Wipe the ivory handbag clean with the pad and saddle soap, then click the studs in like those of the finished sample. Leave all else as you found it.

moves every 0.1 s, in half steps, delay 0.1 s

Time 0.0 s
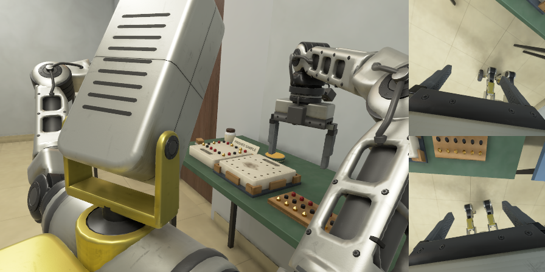C516 R555554392500600500575500434110e560512321 L471563452500600500575500434110e410520415

hold
B501500503
B504500509
B509500519
B514500529
R500500502 B518501539
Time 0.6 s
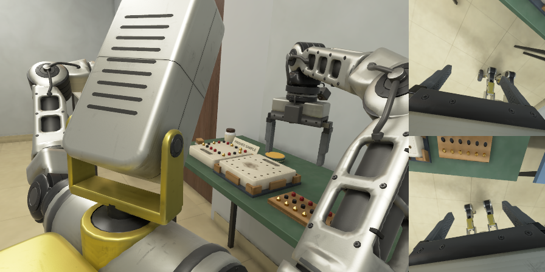C516 R553554398500600500578500438110e562512328 L466563454500600500578500438110e408520414

L498500500 B522501548
R498500502 B526501555
L498500502 B529501562
B532502568
B534503574
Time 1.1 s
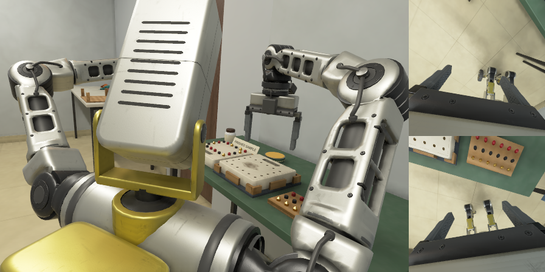C516 R543554425500600500589500455110e566512358 L445563462500600500589500455110e397521410

R498500502 B536503578
B537503581
B538503582
B538503583
B538503582
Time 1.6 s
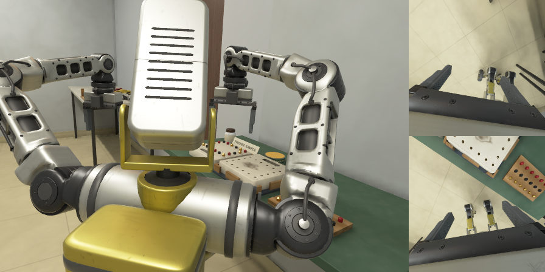C516 R518554459500600500599500484110e560512401 L415563465500600500599500484110e383521401

R500500500 L498500498 B537503580
B536502577
L500500500 B534502573
B531502568
B528502561
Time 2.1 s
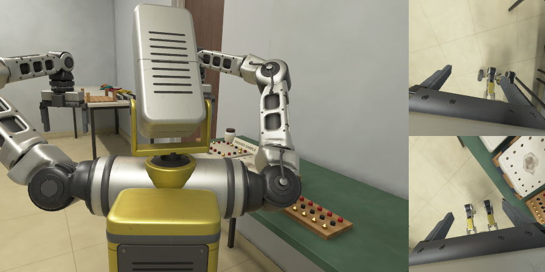C516 R487554482500600500599500512110e543512438 L386563459500600500599500512110e374521389

B525501554
R502500500 B521501546
L502500500 B517501537
R502500498 B513500528
B509500518
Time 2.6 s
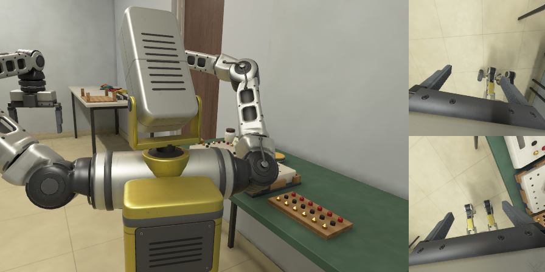C516 R467554491500600500596500527110e530512457 L371564452500600500596500527110e370521381

L502500502 B504500508
R502498500 B505500502
B513500500
B525500499
B536500499
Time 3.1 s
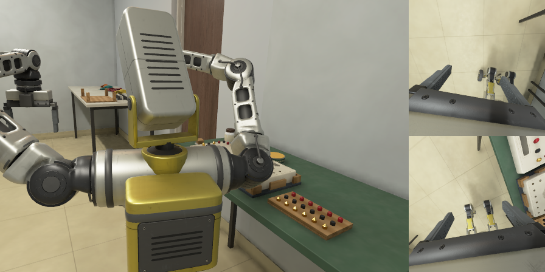C516 R465554496500600500596500529110e527512463 L369563456500600500596500529110e369520385

B546500500
B554500500
B560500500
B565500500
B567500500
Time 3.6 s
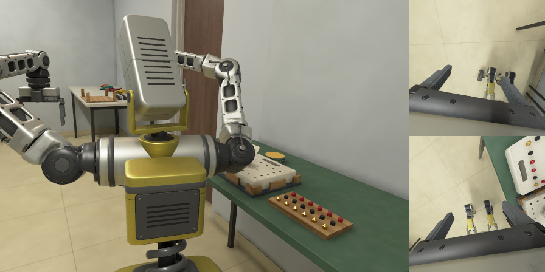C516 R456554524500600500596500529110e519512491 L360563484500600500596500529110e360520413

B568500499
B566500499
B563500499
B557500500
B550500500
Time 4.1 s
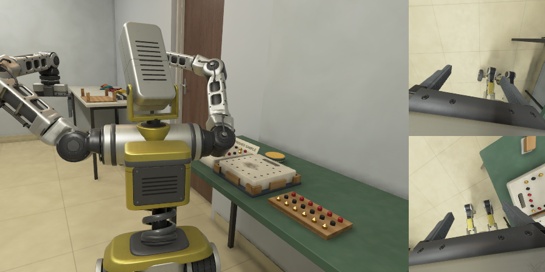C516 R447554558500600500596500528110e509512524 L351564518500600500596500528110e350520446

B541500500
B532500500
B521500500
B510500499
B502500497
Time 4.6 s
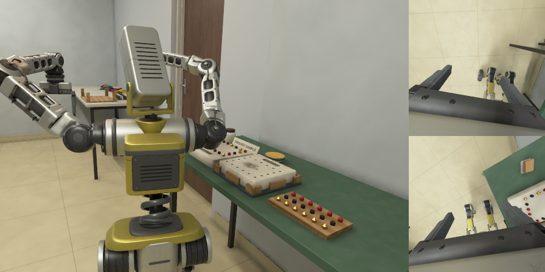C516 R442554572500600500596500528110e505512538 L346564533500600500596500528110e346520461

B499500492
B500500484
B502500476
L502500502 B503500469
B503500463
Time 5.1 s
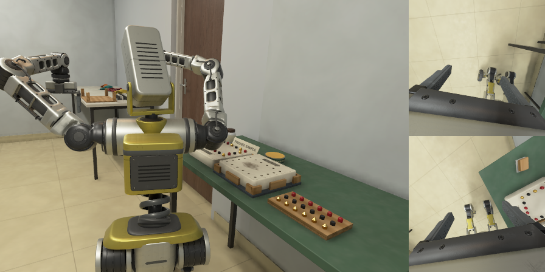C516 R450554573500600500598500522110e510512535 L351564540500600500598500522110e346520469

R502500500 B504499457
B504499450
L502500502 B504500444
B504500438
B505500434
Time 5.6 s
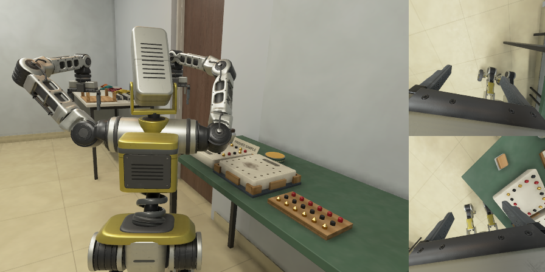C516 R471554575500600500600500503110e524512527 L369563562500600500600500503110e350520493

B505500429
B505500425
R500500498 B505499422
B506499419
L502500500 B506500417
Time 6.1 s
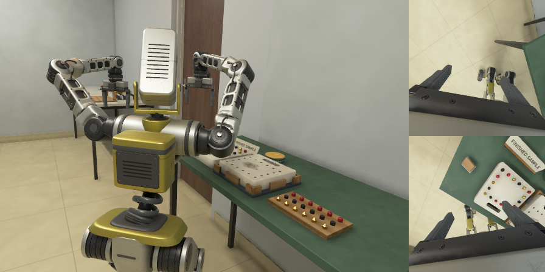C516 R503554570500600500597500475110e539512509 L400563586500600500597500475110e363520525

B506500415
R500500500 B506499414
B506499414
B506500414
B506500415
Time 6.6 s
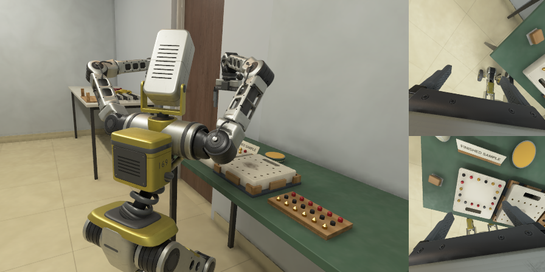C516 R535554555500600500584500446110e550512486 L442563602500600500584500446110e388520556

B506499417
B505499419
B505500422
B505500425
B505500429
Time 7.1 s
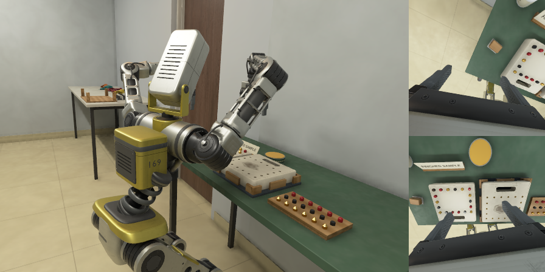C516 R558554532500600500565500424110e553512461 L484563604500600500565500424110e419520576

B505499433
L498500500 B504500438
B504500444
B503500450
B503500456
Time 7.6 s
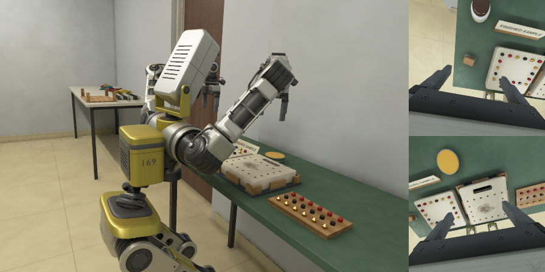C516 R572554511500600500546500411110e551512443 L515564598500600500546500411110e445520585

R500500502 B503500462
L498500502 B502500469
B502500477
B501500484
R500500502 L498500502 B501500491
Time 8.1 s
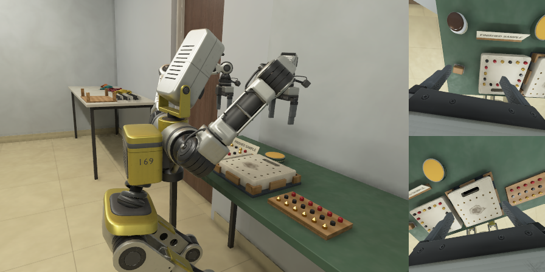C516 R576554500500600500536500407110e548512435 L529564593500600500536500407110e458520587

hold
hold
hold
hold
R503506484500498500500 L489508502500500500466
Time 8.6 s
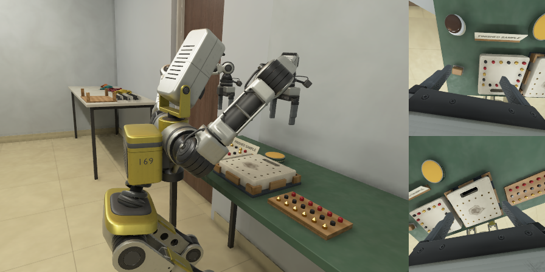C516 R576554500500600500536500407110e548512435 L529564593500600500536500407110e458521587

R504514466500494500500 L476520508
R509524441500494500500 L457536515
R512532423500494500500 L442548518
R511538413500494500500e504510411 L427558522
R512538409500494500500e499514413 L422564525
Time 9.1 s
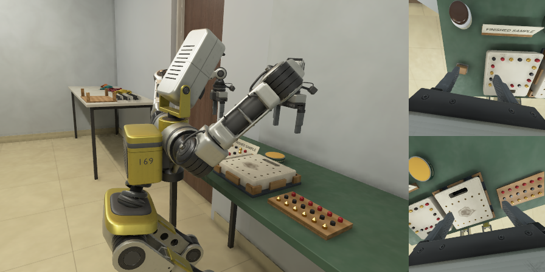C516 R579561484500600500541500409110e550514418 L517574596500600500536500407076e445531593

R511534417500494500500e498518420 L427564524
R511532425500494502500e498522431 L435560521e449610525
R509526439 L451548514502502502500e474612522
R505516460500498500500 L474532508e499586516
R504510476 L489520504e506560511
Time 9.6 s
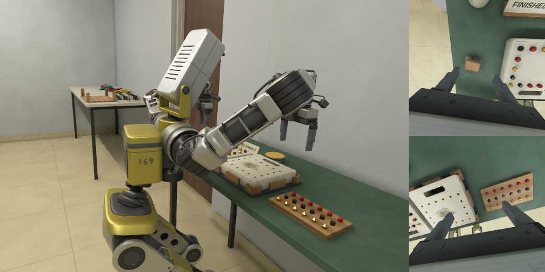C516 R581568466500600501545501410110e549519401 L503588601501600500535500406076e435559599

R503508482498498500500 L491516503e509546506
R503506484 L494514501e508538503
R503508484e499504496 L496516501e500522500
R501506484e501510484 L496514501500500500500e494512499
R501506482500498500500e505514481 L491516503e491512496
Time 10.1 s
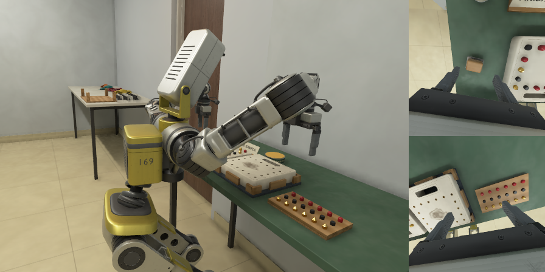C516 R582570462500600500545500411110e549520398 L501591601500600500535500406076e436567600

R503508482e505516481 L491518503e491514496
R503506484e503514482 L493514503
R501508484e503516484 L495514503
R506514467500498500500 L496518501
R509526437500496500500 L496526501
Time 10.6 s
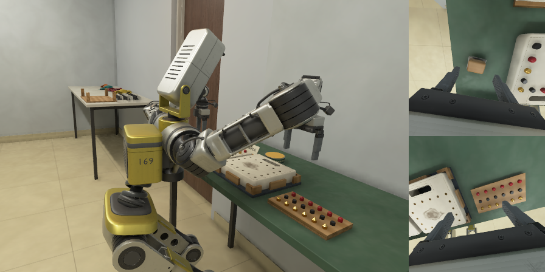C516 R583573456500600500547500412110e550525392 L499596602500600500535500406076e434571599

R511536415500494500500 L498524500
R512538411500494500500 L498514500
R512532423500494500500
R508524443500494500500
R504514466500494500500
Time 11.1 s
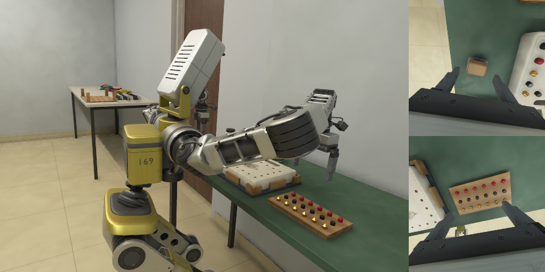C516 R585581436500600500552500414110e546537376 L499599602500600500535500406076e433574599

R502506486e501516492
hold
hold
hold
L500512500
L500524500
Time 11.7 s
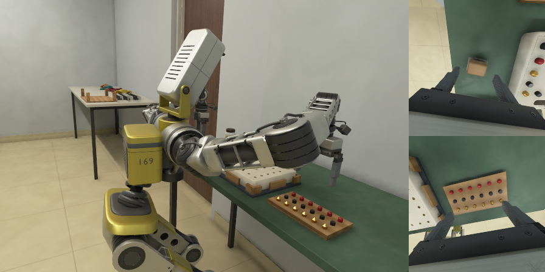C516 R586582434500600500553500415110e546539375 L499599602500600500535500406076e433574599

L500538500e491514494
L500542500e489512494
L500538500
L500530500
L500516500
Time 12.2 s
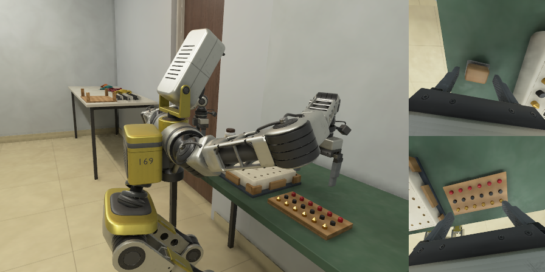C516 R586582434500600500553500415110e546539375 L499609602500600500535500406076e431578598

hold
hold
hold
L500500500500500500460
L500500500500500500460
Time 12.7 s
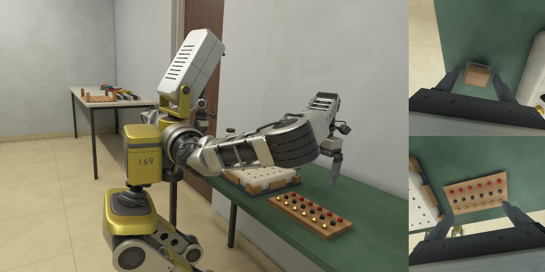C516 R586582434500600500553500415110e546539375 L499610602500600500535500406061e431578597

L500500500500500500460
L500500500500500500490
L500500500500500500490
L500500500500500500490
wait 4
R500496500 L500496500
R500486500e500486500 L500486500e500486500
R500472500e500470500 L500472500e500470500
R500458500e500458500 L500458500e500458500
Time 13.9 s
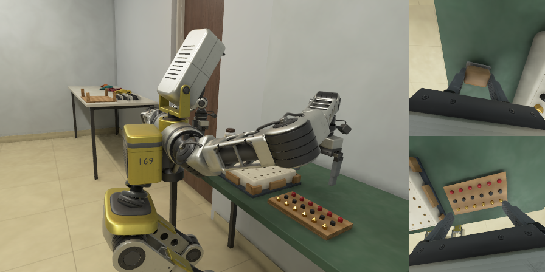C516 R586580434500600500553500415110e546536375 L499608602500600500535500406049e431575597

R500448500e500454502 L500448500e502454500
R500448500e500454502 L500448500e502454502
R498456500e500458502 L500454500e502458500
R500460500e500460500 L500460500e500460500
R500462500e502460500 L500460500e500460500
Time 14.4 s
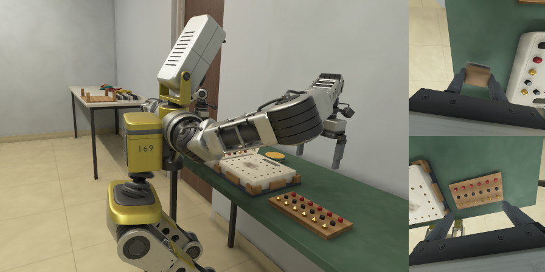C516 R586567434500600500553500415110e546525375 L499595602500600500535500406049e431564598

R500460500e502458500 L500458500e500458500
R500458500e500458500 L500458500e500456500
R500460500e500460500 L500462500e500458500
R500462500e500460500 L500462500e500460500
R500464500e500460500 L500464500e500462500
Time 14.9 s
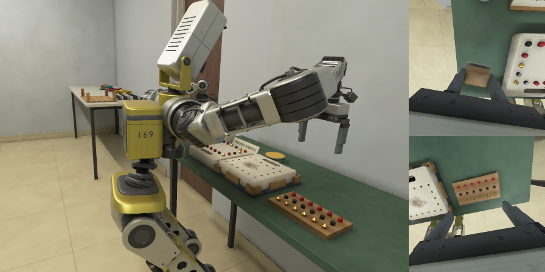C516 R586556434500600500553500415110e546514375 L499585602500600500535500406049e431553598

R500474500e500466498 L500474500e498468498
hold
L500498500
R500500500
hold
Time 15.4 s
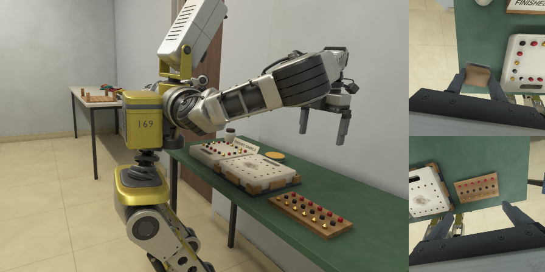C516 R586552434500600500553500415110e546509375 L499580602500600500535500406049e431549597

hold
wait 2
L502500498
L504502499500498500500
L505504497
L505506497500496500500e504506501
